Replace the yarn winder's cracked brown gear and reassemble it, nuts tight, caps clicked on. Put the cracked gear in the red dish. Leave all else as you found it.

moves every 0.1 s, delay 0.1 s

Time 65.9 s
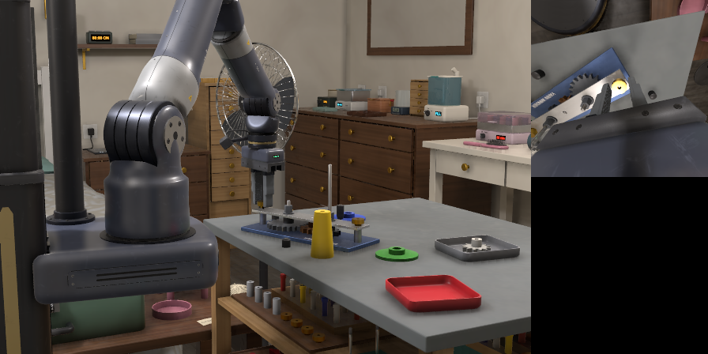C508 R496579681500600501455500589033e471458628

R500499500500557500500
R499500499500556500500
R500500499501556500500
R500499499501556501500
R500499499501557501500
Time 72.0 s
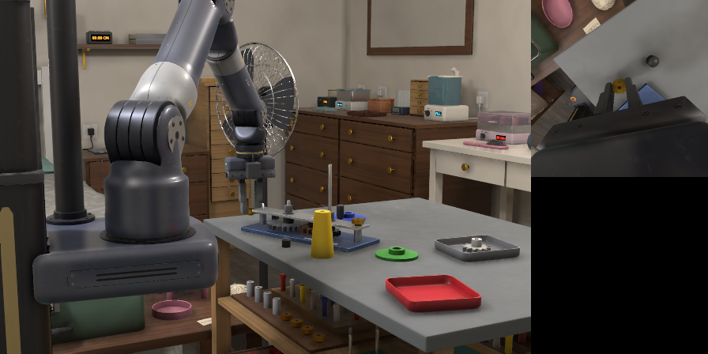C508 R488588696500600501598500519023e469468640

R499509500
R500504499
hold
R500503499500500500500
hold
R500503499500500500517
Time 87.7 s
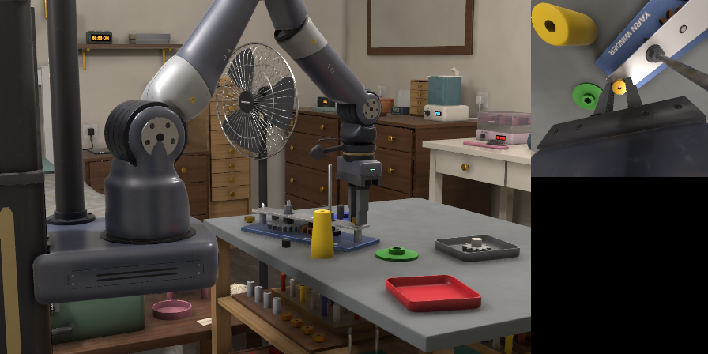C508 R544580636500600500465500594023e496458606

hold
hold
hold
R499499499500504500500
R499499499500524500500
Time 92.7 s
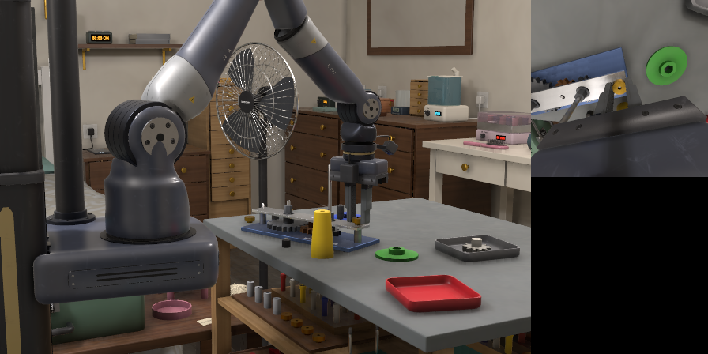C508 R544580636500600501582500443023e496457606

R498499499499443499500
R498499499499444499500
R498499498499443499500
R498499498499442500500
R499499499499442500500
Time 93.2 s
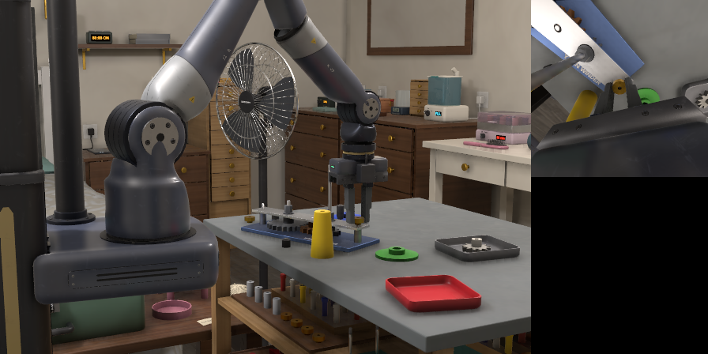C508 R544580636500600500590500543023e496457606

R499499499499442499500
R499499499499442499500
R499499499499443500500
R499499499500444500500
R499499499500448500500
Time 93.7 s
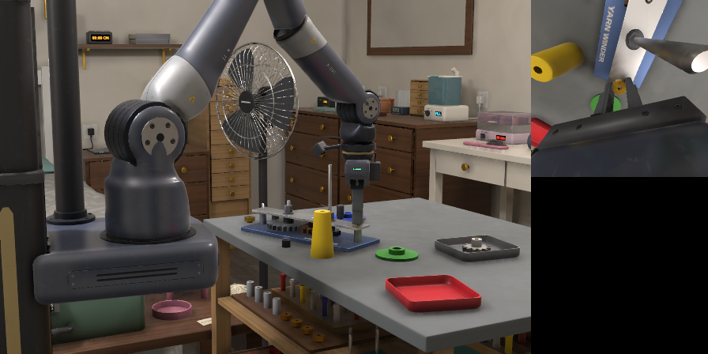C508 R544580636500600500504500600023e496457606

R499499499499468500500
hold
R499499499500498500500
hold
hold
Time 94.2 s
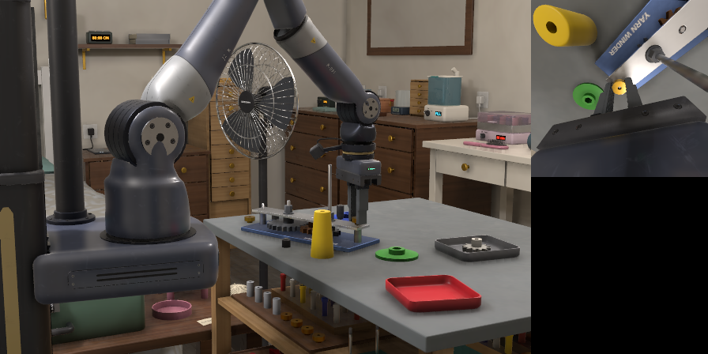C508 R544580636500600500465500594023e496457606

R499499499500500500510
hold
hold
R500500500
R500500500500504500500
R499499499500524500500
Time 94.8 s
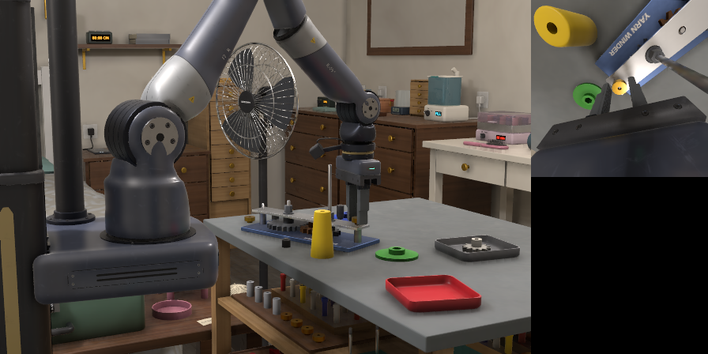C508 R544580636500600500465500594033e496457606

R499499499500545500500
R500499499500555500500
R500500499500556500500
R500500499501558500500
R499499499501557500500
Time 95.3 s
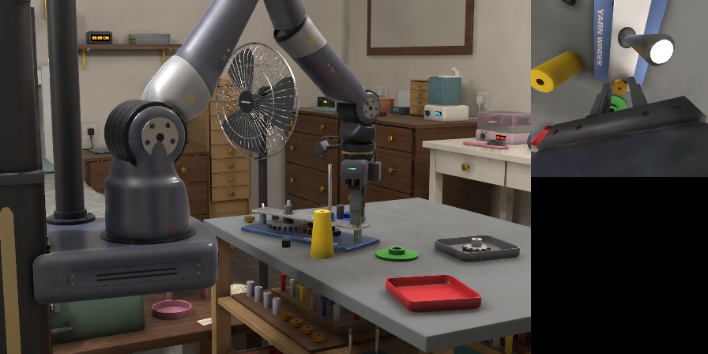C508 R544580636500600500541500591033e496457606

R499499499500557500500
R500499500500557500500
R500499500500557500500
R499499499500556500500
R499500499500556500500
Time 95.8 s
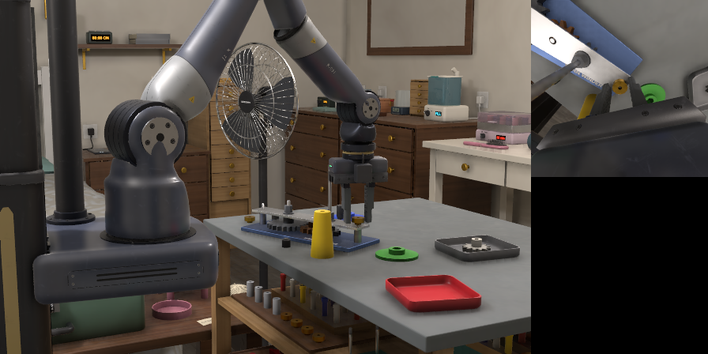C508 R544580636500600500600500506033e496457606

R500500499501556500500
R500499499501557500500
R500499499500557500500
R499499499500557500500
R499499499501557500500
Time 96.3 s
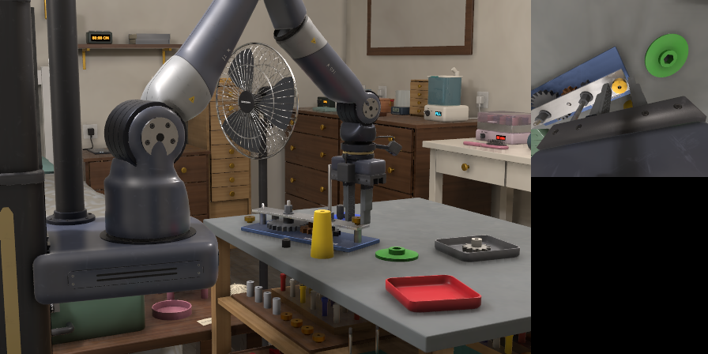C508 R544580636500600500554500416033e496457606

R500499499501556499500
R500500499500557500500
R499500500500556500500
R499499500501557500500
R499499499501557500500
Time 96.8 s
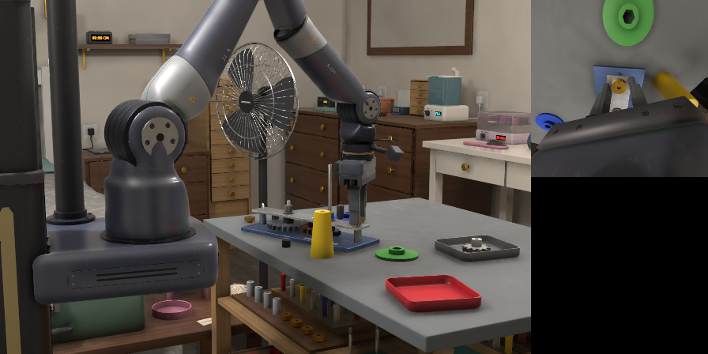C508 R544580636500600500453500412033e496457606

R500499499500553500467
R500500499500533500500
R499499499500512500500
hold
R499499499500496500500
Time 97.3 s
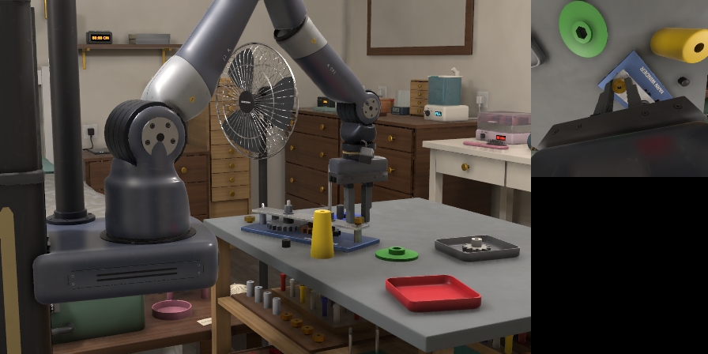C508 R544580636500600500406500466023e496457606

R499499499500476500500
R499499499500454500500
R499499499500444500500
R499499499500443500500
R499499499500444500500
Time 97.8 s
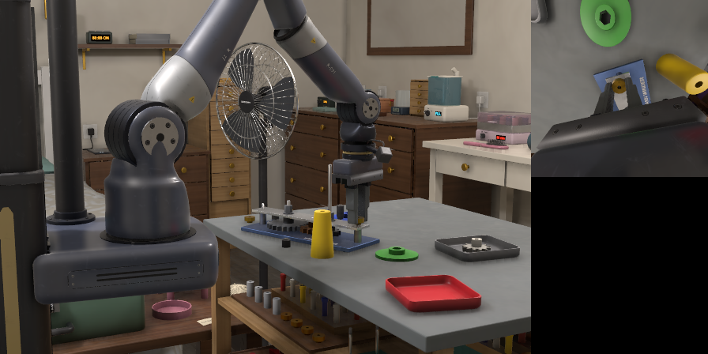C508 R544580636500600500439500421023e496457606

R499499499499443500500
R499499499499443500500
R499499499499443500500
R499499499499443500500
R499499500499443500500
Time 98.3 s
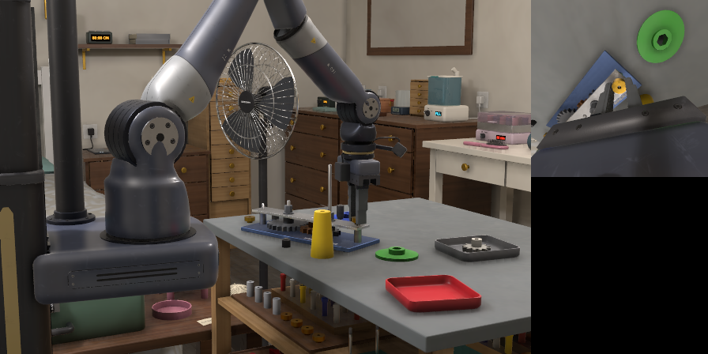C508 R544580636500600500540500408023e496457606

R499499500499443500500
R499499500500443499500
R499499500500444499500
R499499500499442500500
R498499500499443500500
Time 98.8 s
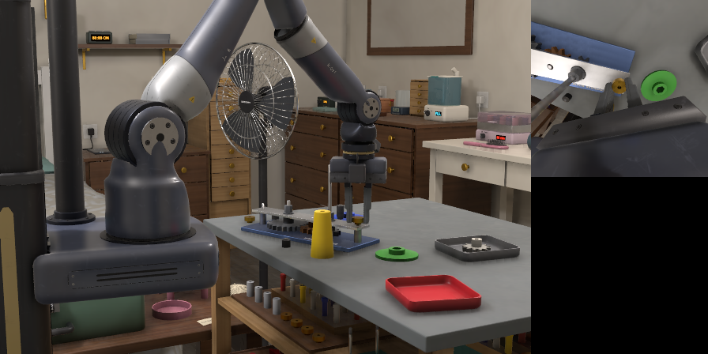C508 R544580636500600500600500491023e496457606

R498499500500444499500
R498499500500443500500
R498499500500443500500
R498499500500444500500
R498499500500443500500
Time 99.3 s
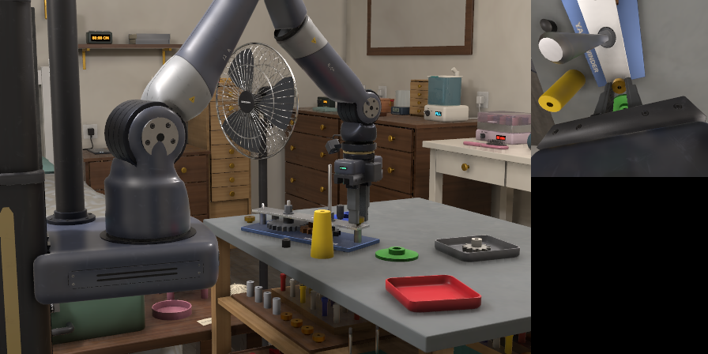C508 R544580636500600500555500583023e496457606

R498499500500443500500
R498499499499448500500
R498500499499467500500
R498500499500488500500
hold
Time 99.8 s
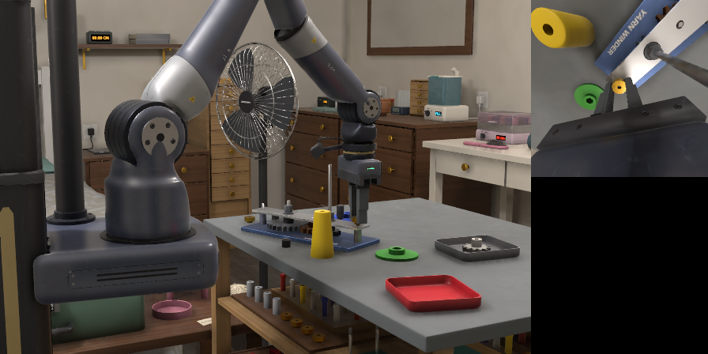C508 R544579636500600500468500595023e496457606

hold
R497500499500500500510
hold
hold
R500499499
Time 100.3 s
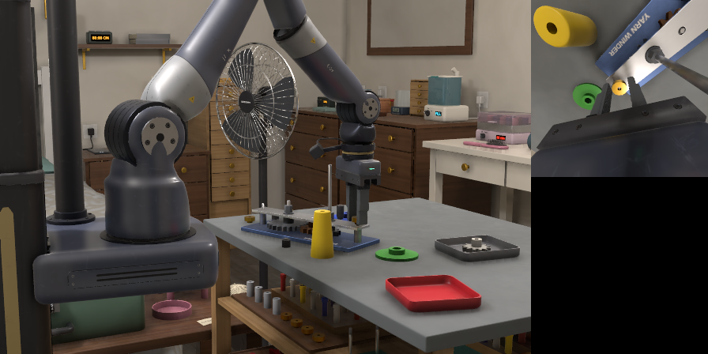C508 R544580636500600500465500594033e496457606

R500499499500504500500
R500499499500524500500
R500499500500545500500
R500499500500555500500
R499499499500557500500
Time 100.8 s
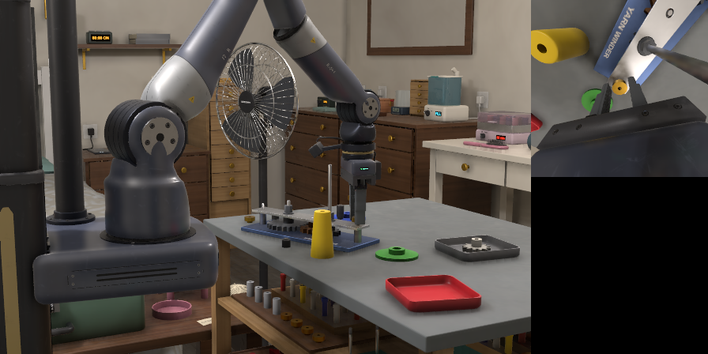C508 R544579636500600500499500600033e496457606

R499500499500557500500
R500500499501557500500
R500499499501558500500
R499499499500557500500
R499499499500557500500
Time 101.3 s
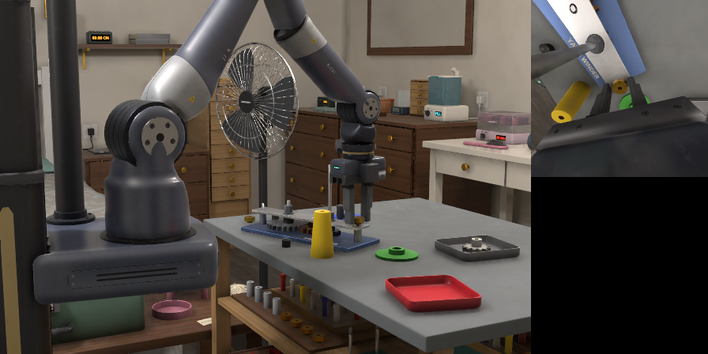C508 R544580636500600500587500548033e496457606

R500499499500556500500
R500499499500557500500
R499500500500556500500
R499500500501557500500
R500499499501557500500
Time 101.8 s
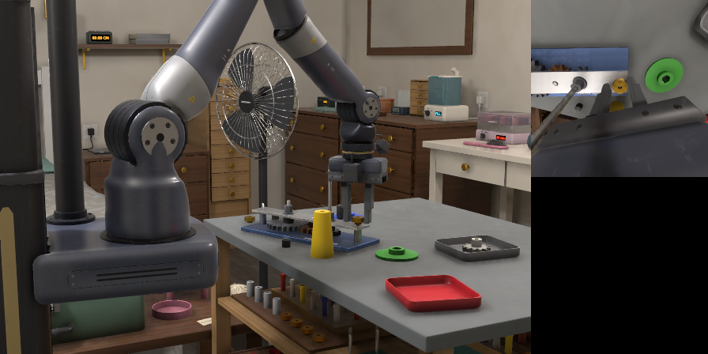C508 R544580636500600499584500446033e496457606

R500499499500556500500
R500499499500557500500
R499500499500557500500
R499499499501557499500
R499499499501557499500
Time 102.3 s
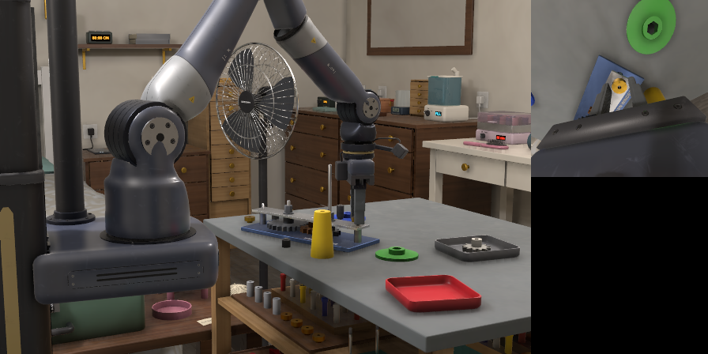C508 R544580636500600500493500400033e496457606

R500499499501557500500
R500500499500557500500
R500500499500553500467
R499499500501532500500
R499499499501511500500
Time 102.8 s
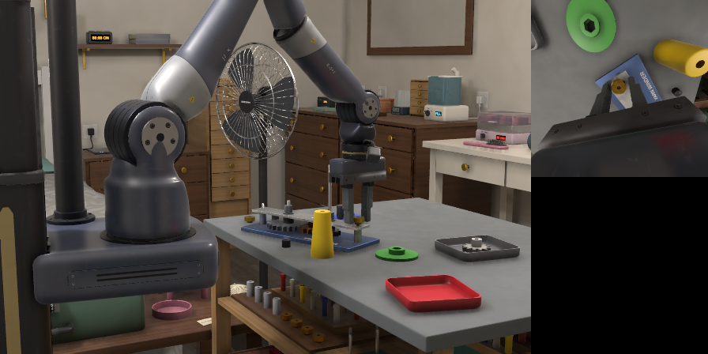C508 R544580636500600500410500457029e496457606

R499499499500502500500
R499499499500496500500
R499499499500476500500
R499499499500456500500
R499499499499447500500
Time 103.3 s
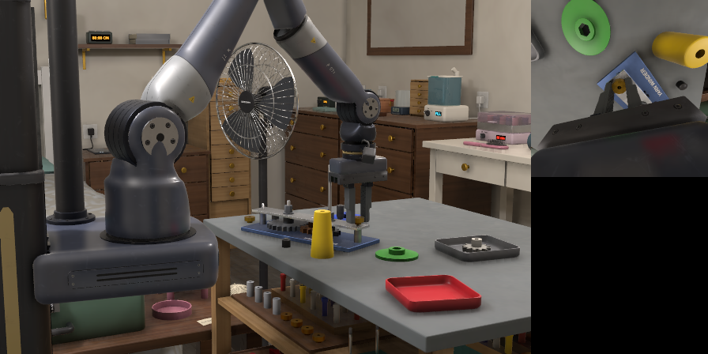C508 R544580636500600500412500452023e496457606

R499499499499444500500
R499499499499444500500
R499499499499444500500
R499499499499445500500
R499499499499443500500
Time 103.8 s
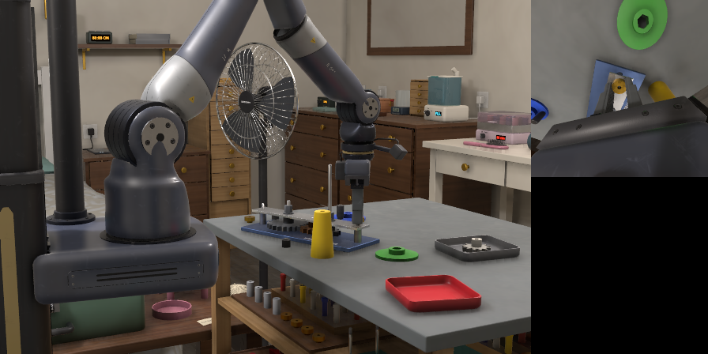C508 R544580636500600500495500400023e496457606

R499499499499444500500
R499499499499445500500
R499499500499444500500
R499499500499444499500
R499499500499444499500
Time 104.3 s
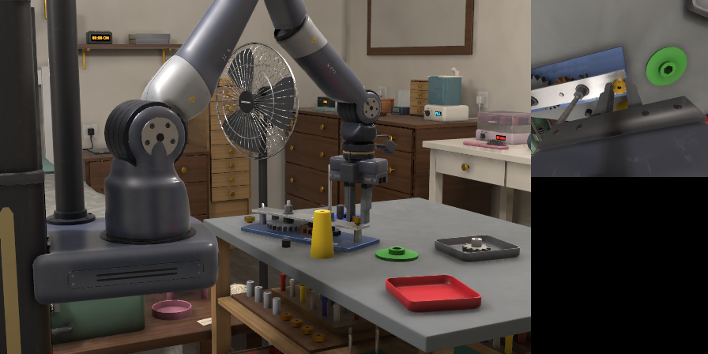C508 R544579636500600500584500446023e496457606

R499499500499445499500
R498499500500444500500
R498499500500445500500
R498498500500445500500
R498498500500444500500
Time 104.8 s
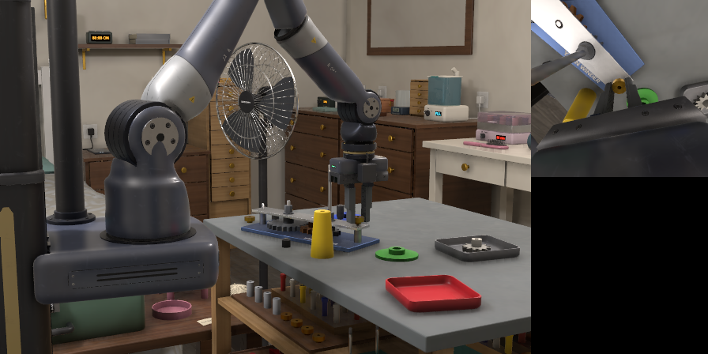C508 R544579636500600500589500546023e496457606

R498497500500444500500
R498496500500444500500
R498496500500444499500
R498496499500448499500
R498498499499468500500
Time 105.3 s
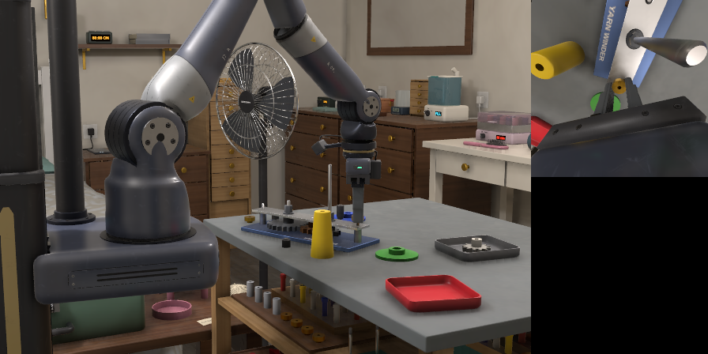C508 R544579636501600500503500600023e496457606

hold
R498499499500498501500
hold
hold
R498493499
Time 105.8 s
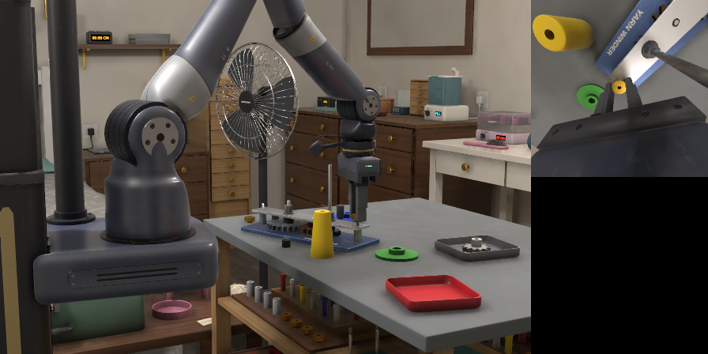C508 R544578636500600500474500597023e495457606

R499487499500503500500
R505487499500514500500
R513492500500526500500
R516499501500536500500
R516503501500543500500
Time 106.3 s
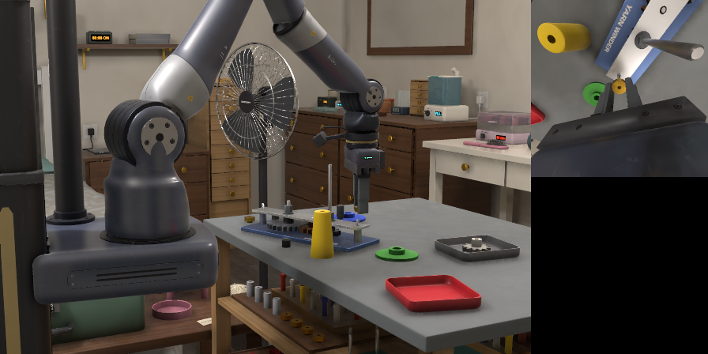C508 R546574636500600500494500600023e495456604

R516506500501547499500
R516507500501547499500
R515507500500546500500
R514508500500546500500
R514509500501547500500
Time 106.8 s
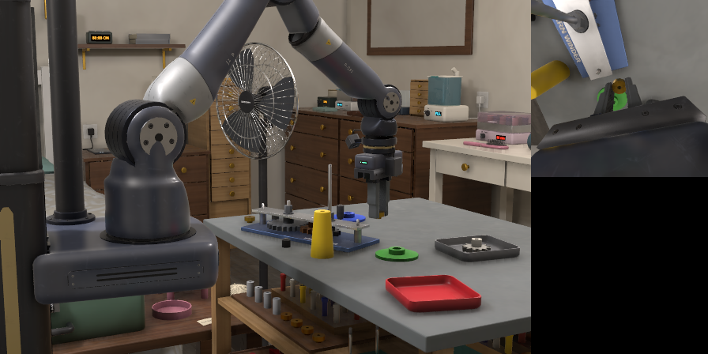C508 R555577637500600500572500570023e501461606

R514509500501547499500
R513509500500546499500
R512510501500546500500
R512511501501547500500
R512512500501545500500
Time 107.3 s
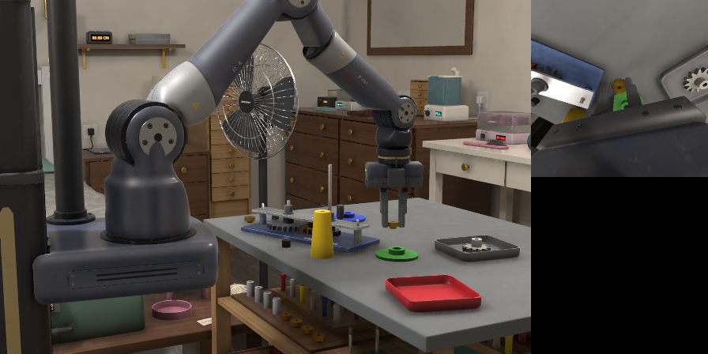C508 R563583637500600500599500489023e507468607

R509514500501536500500
R507517500500526500500
R504514499500514499500
R500509499
R499503499
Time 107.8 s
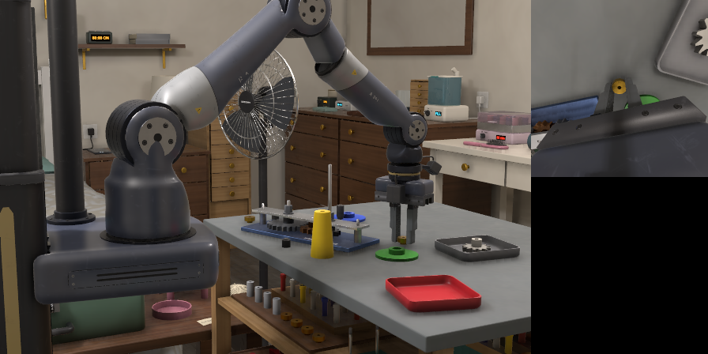C508 R568591638500600500577500436023e513475609

hold
hold
R499500499500500501517
R499499499
hold
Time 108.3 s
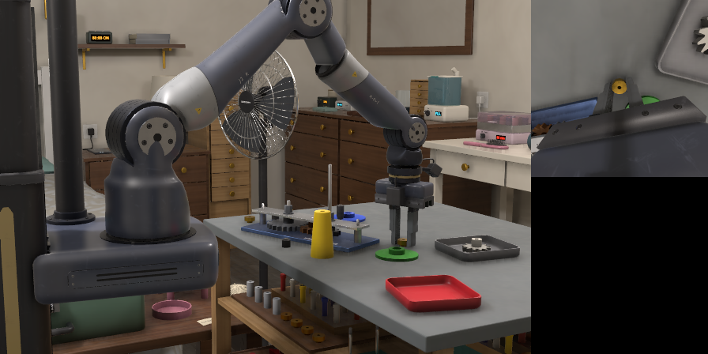C508 R568592638500600500577500436030e513475609

hold
hold
hold
R499492500
R499485501500500499522
R501482506500501499500
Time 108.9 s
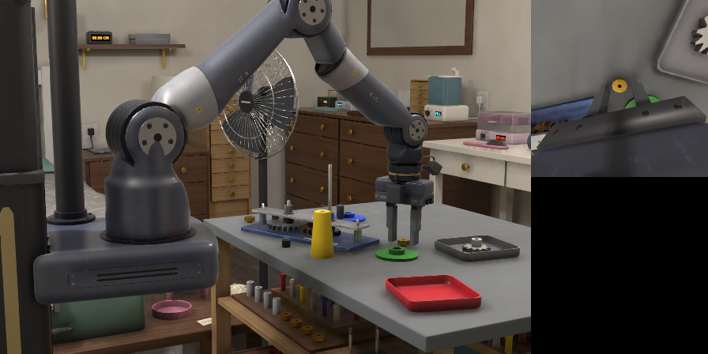C508 R568590638500600500577500436040e512474609

R500482514500506500500
R492478526500518500500
R481474535500531500500
R469474537501540500500
R458478535501544500500
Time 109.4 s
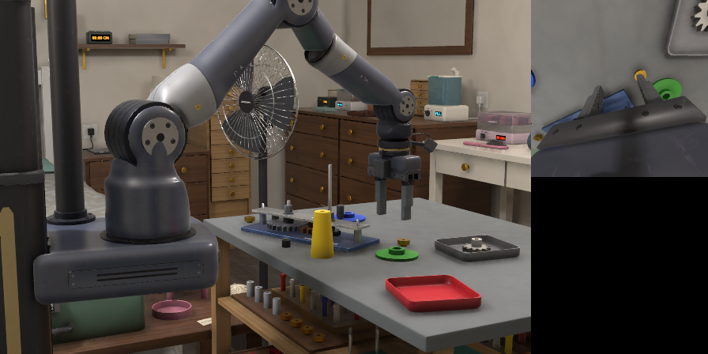C508 R563578651501600499551499414062e507470613

R451483529501545500500
R447486524501546500500
R443491518501547500500
R441497511501546501500
R447505499501539501500
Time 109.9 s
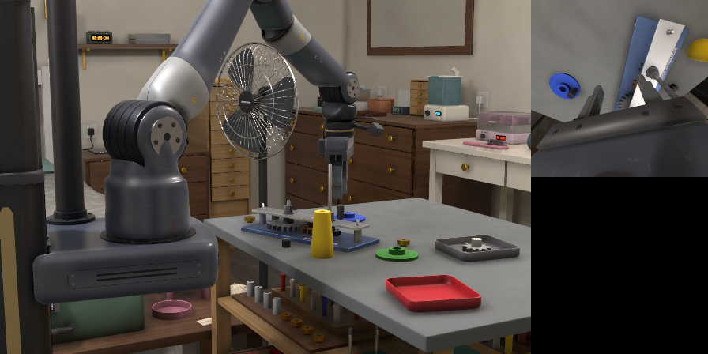C508 R534571665501600500468500405062e490459618

R455510489500533501500
R471511486500521501500
R486509488500509500500
R495505493
R499501497
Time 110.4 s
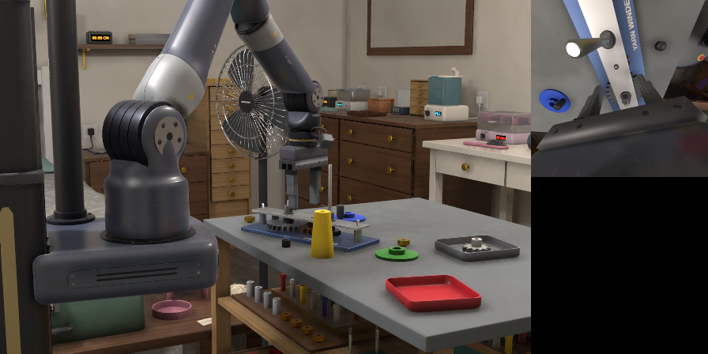C508 R517576660501600499432500426062e481454617

hold
hold
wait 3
R500503499501500500500
R500506499
R500511499
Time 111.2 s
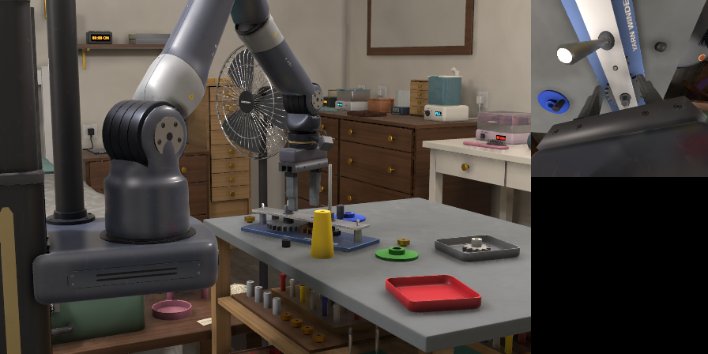C508 R518577660500600500433500426062e482454617

R500514499
R500512498
R500506499
R500502499
hold
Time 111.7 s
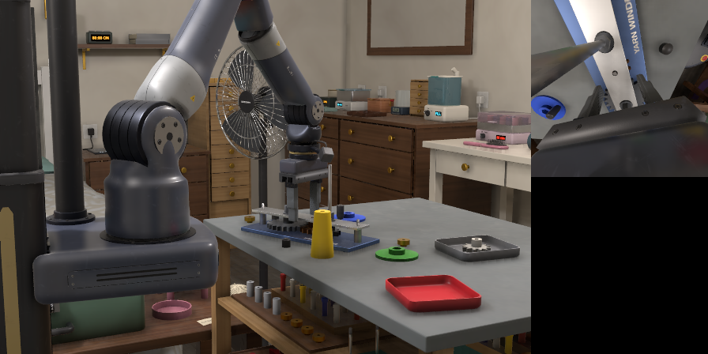C508 R518583660500600500433500426062e484457619

R500499499500500500460
R500499499500500501460
R499499499500500500460
R499499499500500500460
R500499499500500500460
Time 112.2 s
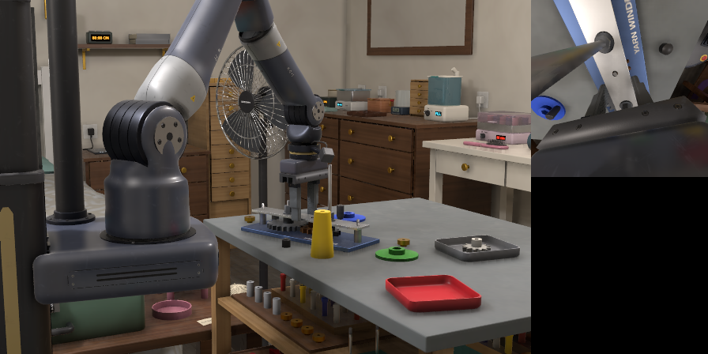C508 R518583660500600500433500426043e484457620

R500499499501500500490
R500499499501500500490
R500499499500500500490
hold
hold
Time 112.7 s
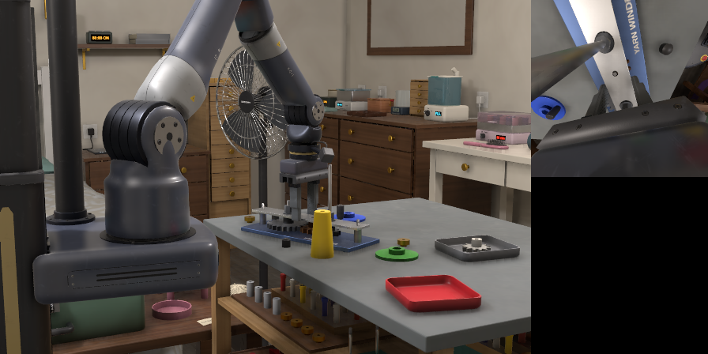C508 R518583660500600500433500426043e484457619

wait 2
R499494499
R499488499
R500480499
R500471499
R500464499
R500462499
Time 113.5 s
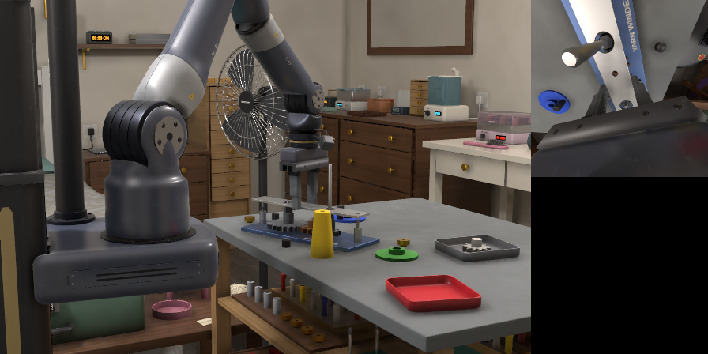C508 R518575660500600500433500426043e481453616

R500460499
R499459499
R499463499
R501467500
R507479504
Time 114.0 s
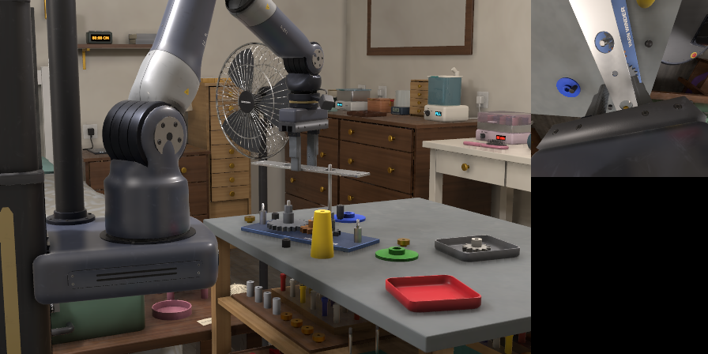C508 R518554660500600500433500426043e473446607

R515493511
R525511521
R533525527
R536535529
R535540528
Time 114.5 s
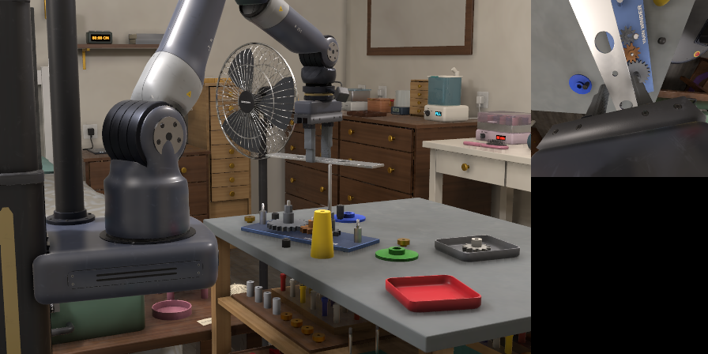C508 R528554669500600500433500426043e480452614

R527540522
R517539514
R509543507
R503547502
R499543499
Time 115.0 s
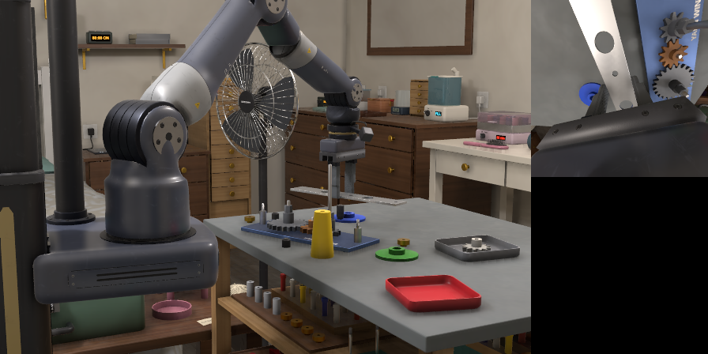C508 R541577679500600500433500426043e494470627

R499534499
R499521499
R499511499
R499504499
hold
